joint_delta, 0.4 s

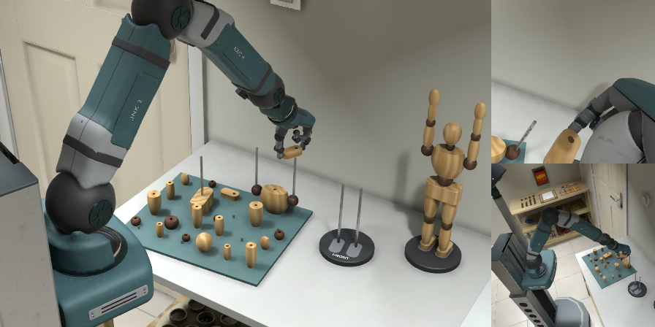R joints -10 29 109 3 15, 628 124 240, 0 16 -99, 100 -4 0, 29, tips 15 16 124, 15 76 126, 6 44 65. Torso joints 626. Camera -395 -1052 1194, 51 67 -54, 80 -60 0

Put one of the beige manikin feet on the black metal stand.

R593561425513497485t500506499i501493499m500500500
